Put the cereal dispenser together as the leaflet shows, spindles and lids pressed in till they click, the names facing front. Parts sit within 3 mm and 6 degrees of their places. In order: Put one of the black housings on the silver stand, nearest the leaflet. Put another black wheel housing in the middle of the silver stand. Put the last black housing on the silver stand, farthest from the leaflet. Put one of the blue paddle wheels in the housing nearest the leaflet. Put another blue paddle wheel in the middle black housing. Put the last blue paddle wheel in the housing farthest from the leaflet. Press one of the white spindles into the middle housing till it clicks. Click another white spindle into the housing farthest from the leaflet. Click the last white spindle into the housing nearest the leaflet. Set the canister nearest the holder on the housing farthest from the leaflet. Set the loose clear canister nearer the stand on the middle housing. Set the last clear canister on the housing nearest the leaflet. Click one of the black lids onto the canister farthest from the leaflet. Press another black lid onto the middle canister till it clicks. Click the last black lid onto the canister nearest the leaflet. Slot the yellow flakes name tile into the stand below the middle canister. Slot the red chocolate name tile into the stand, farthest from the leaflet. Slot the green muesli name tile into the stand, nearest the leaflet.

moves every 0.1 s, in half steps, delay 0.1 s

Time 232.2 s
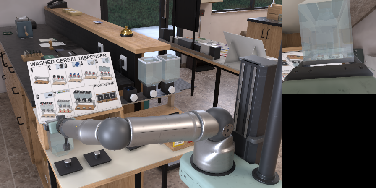C522 R405664561455535582412500452100e482611445

R533456460
R547456452
R556458456
R563462474
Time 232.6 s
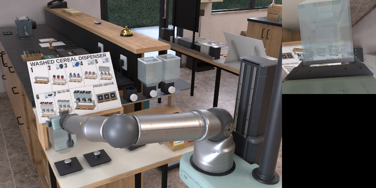C522 R412655553454535582413499451100e489605436

R566460505
R565460534e508562473
R564460556e491570494
R566460567e478562518
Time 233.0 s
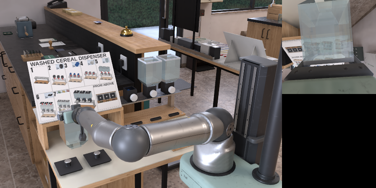C522 R426647553454535582413499451100e494611426

R564460574e472546529
R563460572e466532544
R565460573
R567460573
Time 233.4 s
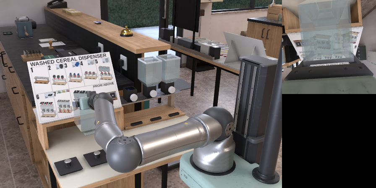C522 R440638568454535582412499452100e488621432

R565462573e465498562
R567460573e465494572
R567460573e466486575
R567458573e469474579
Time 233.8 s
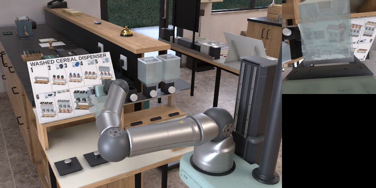C522 R455630584455535582413500452100e481620446

R565462573e472476584
R565460573e478468587
R565460573502500500500e483464591
R565458573e489464594
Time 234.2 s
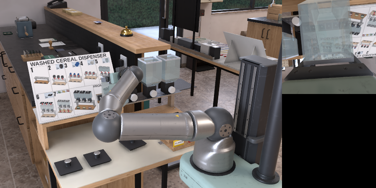C522 R469621600455535582412500452100e475614465

R565460571e495462593
R563462572e503460597
R552468576e507468595
R537476579e510478592
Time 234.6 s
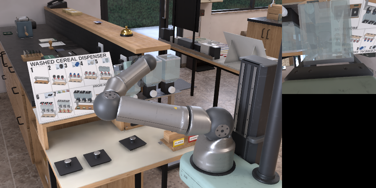C522 R483612616454534582413500452100e474605486

R516490583e511490584
R498500587e514500582
R485510585e512508570
R479512573e511510555
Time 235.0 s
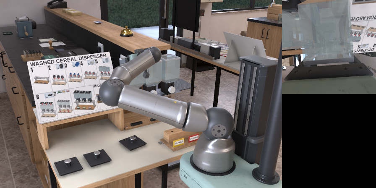C522 R488610634454534582413500452100e476603505

R479510553e508510538
R487506534e505508524
R495504515
R497502504
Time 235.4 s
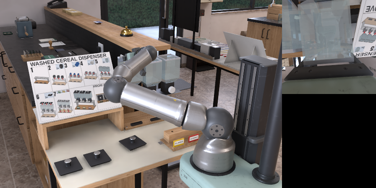C522 R484612647455534582412500452100e479604515

hold
hold
hold
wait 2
R500502502498500500500
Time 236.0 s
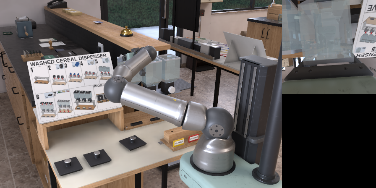C522 R484612647455534582412500452100e479605515

R498506502496500499500
R498514502
R500522500
R502526500
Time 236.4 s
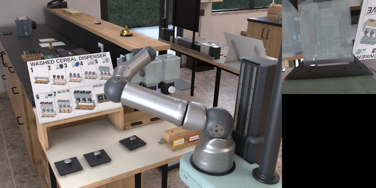C522 R483614648455536582412499452100e479605516

R500524500e496522501
R500514500e498514502
Re500506502
hold
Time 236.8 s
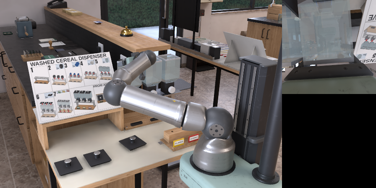C522 R484618648455535582412499452100e478608516

hold
R500502500498500498510
R500502500498500498507
hold
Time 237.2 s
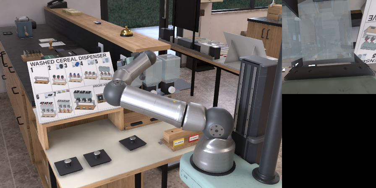C522 R484618648455536582413500452110e478608516

hold
hold
hold
hold
hold
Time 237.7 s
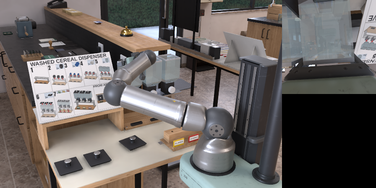C522 R484618648455536582412500452107e478608516

hold
R504494493
R507484485
R513472476
R519462467
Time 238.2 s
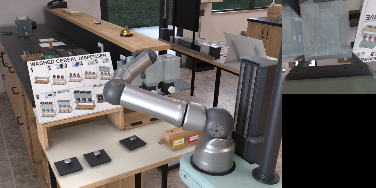C522 R485616646455536582412500452107e478607515

R524450454500502500500e497468463
R526444444498504502500e497466454
R525456436496510501500e495472444
R524478433494514499500e491486433
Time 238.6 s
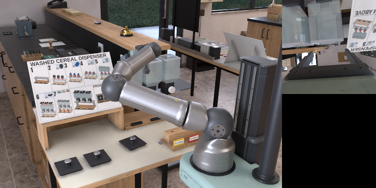C522 R490605635457537582411499454107e478600507

R516512434492520498500e487506422
R512536439490524500500
R506530462494516501500e502484441
R502514488e517444467
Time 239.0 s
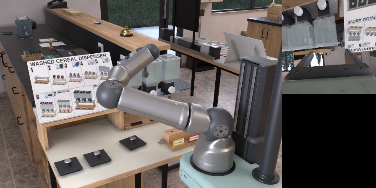C522 R493608621469542585406497467107e475599491

Re526426481
R498500500e530424484
Re535424487
Re539426490
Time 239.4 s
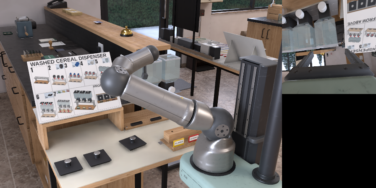C522 R493609621470542586405497468107e480586485

Re540430494
Re544432497
Re547434499
Re549438502
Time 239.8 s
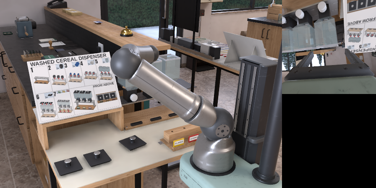C522 R493609621470542586405497468107e489570484

R500514490496506499460e536454493
R503548464492518500460
R502576439488528500460
R504588431486532499479
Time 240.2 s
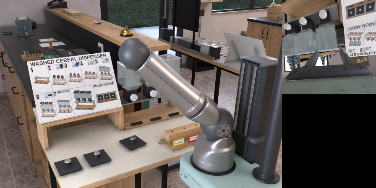C522 R494616615477545586403495477062e496561481

R505588434485534501500
R504588433486534499500
R504586431486532499500
R506588432486532499500
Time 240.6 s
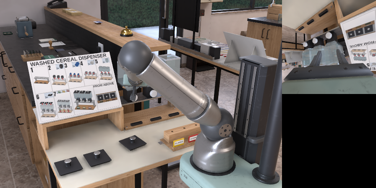C522 R494635601499554584400494502050e497561472

R504588431485532501500e515482515
R502586431484532501500e511484525
R502584433484532501500e499498524
R501588435486532499500e485512523
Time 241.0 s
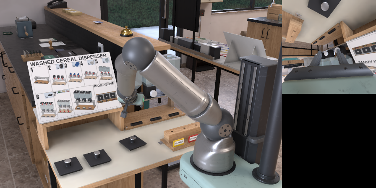C522 R495654585518563576404495527050e499559473

R500590443486530499500e474524527
R494590462488526500500e465536534
R487588483490518500500
R485582503494512501500
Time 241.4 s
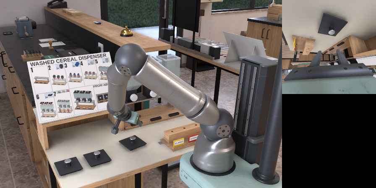C522 R494674575533569564412499547050e493565478

R485570515496508501500
R487550516
R492528511
R495512503
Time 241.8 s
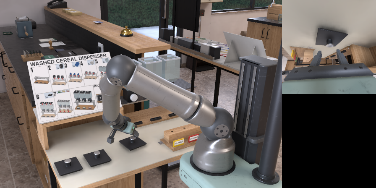C522 R491688577537570561414500551050e485576485

R498502502
hold
R500498500500502500500
hold
hold
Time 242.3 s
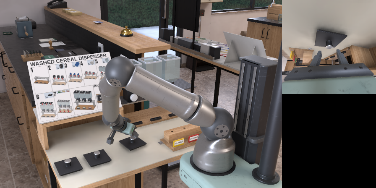C522 R491688578537571561414500552050e484577486

hold
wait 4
R502508502
R503514507
R502522509
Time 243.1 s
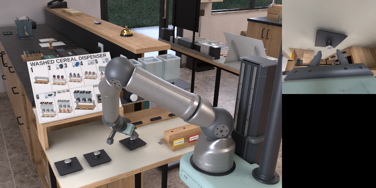C522 R491689578537571561414500552050e484578486

R504528511
R504530511500498500500
R504528509
R505518505
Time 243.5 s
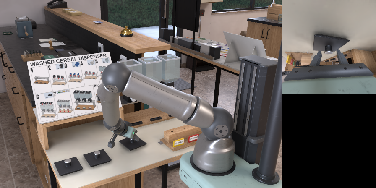C522 R492695580536571561414500551050e481583488

R503510505
hold
R500502500
R500500500500500500460
R500500500500500500460
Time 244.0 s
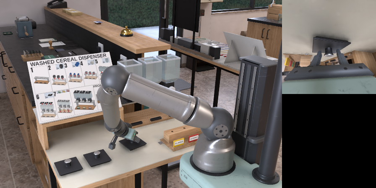C522 R492697581536571561414500551050e480586489

R500500500500500500460
R500500500500500500490
R500500500500500500490
R500500500500500500490
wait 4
R500492500
R502482502
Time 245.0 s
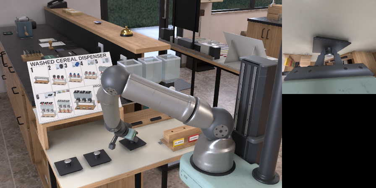C522 R492697581536571561414500551028e480586489

R508464510
R519448518500502500500e523454515
R529434528e534442523
R535424538500504500500
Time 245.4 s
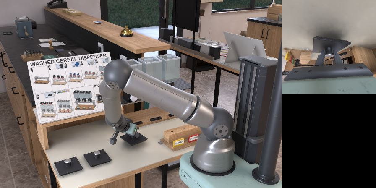C522 R494690583536571561414500551028e483579490

R542418543
R545416548
R545418548500504500500
R545418548
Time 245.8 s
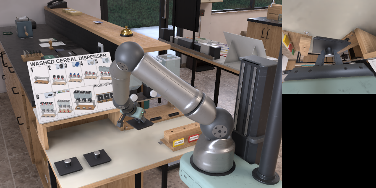C522 R503672592537571560415500553028e493566496

R545418548500504498500
R544418546e556450526
R545416548502504500500e560452525
R545416548
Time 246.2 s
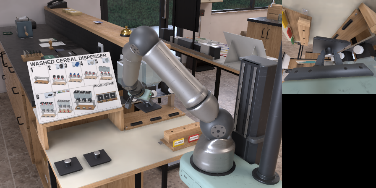C522 R513654603539571559417501555028e505554501

R545418548500502500500
R543416548500502500500
R545418548500504500500
R543418548
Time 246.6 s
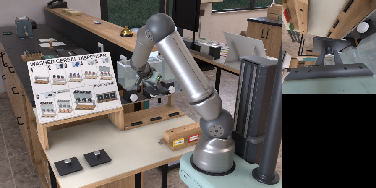C522 R523636613540571558418500557028e519545506

R545418548500504498500
R545418548
R541422551500502500500
R540428555502502500500
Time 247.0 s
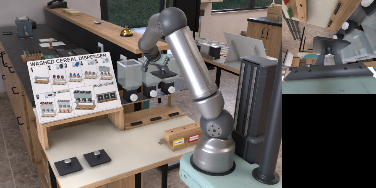C522 R533618624542571557419501559028e528541509

R531446566502504500500
R523462578
R514482591500502500500
R508496598500502500500
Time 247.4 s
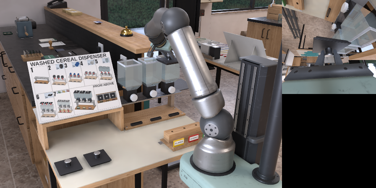C522 R540605638543571556421500561028e530543518

R505504605
R503506605502502500500
R503504595
R502504582
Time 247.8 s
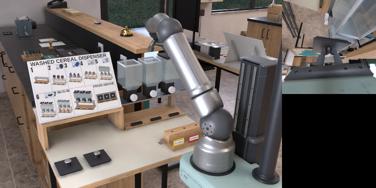C522 R542605660544571555422500563028e528556539

R502502560
R500502539
R500500518
R501500506500502500500
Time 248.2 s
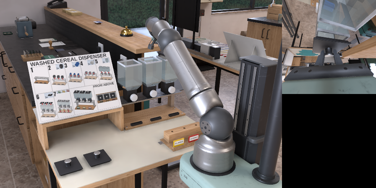C522 R542606674544571555422500563028e530567552

hold
hold
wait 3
R498502500
R498506500500498500500
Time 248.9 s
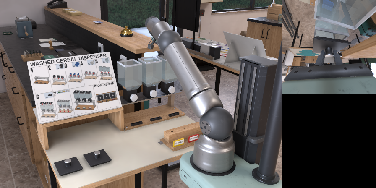C522 R543606675545571555423500563028e530569553

R498514500
R500518498
R500520500
R500518500
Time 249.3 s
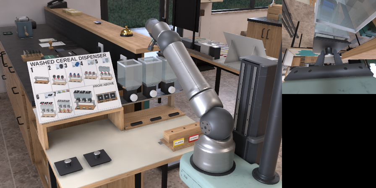C522 R542609675544571555422500563028e530568553

R502520500498500502500
R502520502497500504500
R501526504495500503500
R501534504493500505500
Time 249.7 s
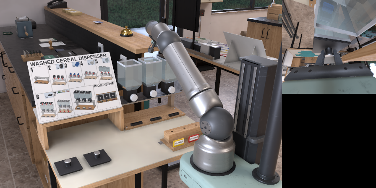C522 R542611675544571555422499563028e529569553

R503536505
R503538505
hold
hold
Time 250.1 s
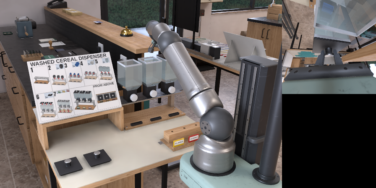C522 R542612675543572555422499562028e530569554

hold
R503536505
R502528502496500501500
R502516500498500500500
R500504500498502498500
R500494500500502498500
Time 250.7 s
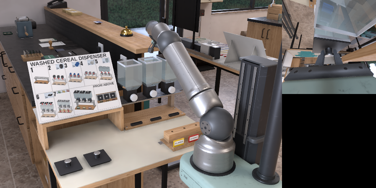C522 R542612675543571555422499562028e530569553

R502492500500500498500
hold
hold
hold
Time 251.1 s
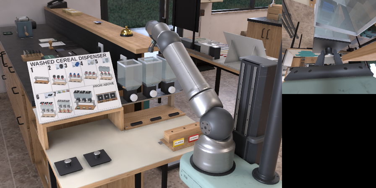C522 R542611675544571555422500563028e529569553

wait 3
R498504500
R498508500
R500506500
R500504500500500500518
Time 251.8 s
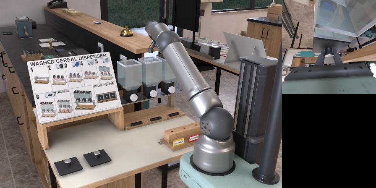C522 R542611675544571555422500563028e529569553

R500504500
hold
hold
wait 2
R497492495500500500504
